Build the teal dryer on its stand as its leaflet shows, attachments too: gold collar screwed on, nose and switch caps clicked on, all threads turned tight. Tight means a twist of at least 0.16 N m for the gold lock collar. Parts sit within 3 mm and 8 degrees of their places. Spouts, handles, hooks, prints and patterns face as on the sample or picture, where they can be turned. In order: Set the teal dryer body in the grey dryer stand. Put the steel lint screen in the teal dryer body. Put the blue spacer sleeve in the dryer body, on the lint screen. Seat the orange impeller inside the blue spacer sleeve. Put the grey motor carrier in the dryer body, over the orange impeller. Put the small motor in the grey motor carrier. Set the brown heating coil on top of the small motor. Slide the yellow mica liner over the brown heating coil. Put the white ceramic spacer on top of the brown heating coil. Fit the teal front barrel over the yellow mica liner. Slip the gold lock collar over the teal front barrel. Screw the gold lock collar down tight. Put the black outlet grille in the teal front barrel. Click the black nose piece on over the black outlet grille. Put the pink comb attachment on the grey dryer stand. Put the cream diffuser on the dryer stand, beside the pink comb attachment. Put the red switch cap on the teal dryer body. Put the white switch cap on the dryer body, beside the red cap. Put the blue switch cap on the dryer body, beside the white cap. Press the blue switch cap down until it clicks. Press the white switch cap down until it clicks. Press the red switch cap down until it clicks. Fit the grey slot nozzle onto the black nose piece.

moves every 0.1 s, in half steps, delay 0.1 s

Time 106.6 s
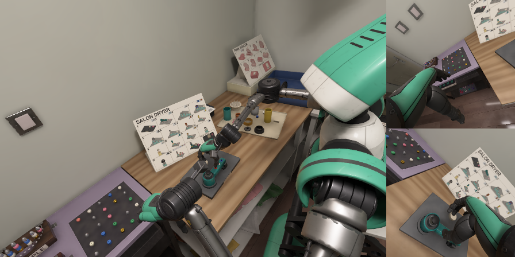C536 R492664411499600502418499557044t514517624i523577625m506577625r490541566l479540559e568612461 L461628325500600501586500448096t515512623i521394624m504394625r487393622l472396602e524638270

R543498596498518499500e560494559
R542498598498518499500e565494557
R542496598500518500500e566496551
R545500596501518498500e566498544
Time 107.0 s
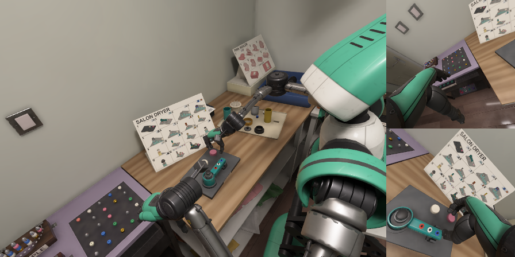C536 R502664435499600501427499568045t514517624i523577625m506577625r490541566l479540559e585611476 L461628325500600501586500448096t515512623i521394624m504394625r487393622l472396602e524638270

R542498598501518498500e566496538
R542498598500518500500e569496535
R542500598500518500500e570498531
R542500598500518500500e568500524
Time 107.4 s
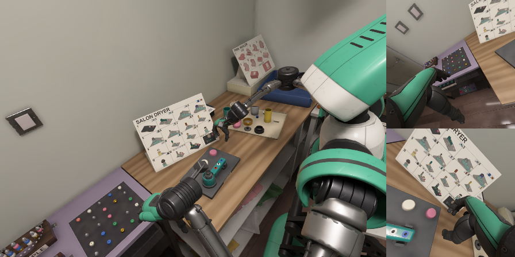C536 R511664453499600500435499576045t514517624i523577625m506577625r490541566l479540559e596610482 L461628325500600501586500448096t515512623i521394624m504394625r487393622l472396602e524638270

R542500598501518498500e565498519
R545500596501518498500e566498517
R545502596500518500500e563500512
R542502598500518500500e560500509
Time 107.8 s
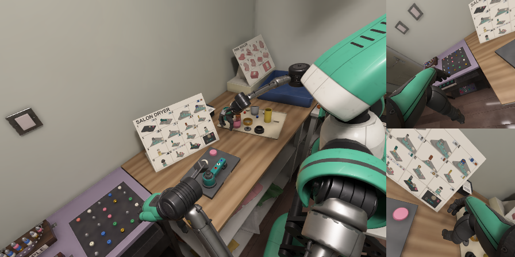C536 R521664477499600500448500585045t514517624i523577625m506577625r490541566l479540559e615610488 L461628325501600500586500448096t515512623i521394624m504394625r487393622l472396602e524639270

R542500598500518500500e555498506
R543502596500518500500e551500505
R542500598502518501500e546498501
R542506598500518500500
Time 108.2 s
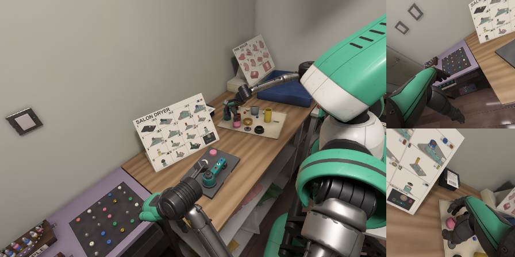C536 R529664496499600500458500591045t514517624i523577625m506577625r490541566l479540559e624610488 L461628325500600500586500448096t515512623i521394624m504394625r487393622l472396602e524639270

R542508598500518500500
R543516594500518500500
R540520591502518501500
R532528574502514501500
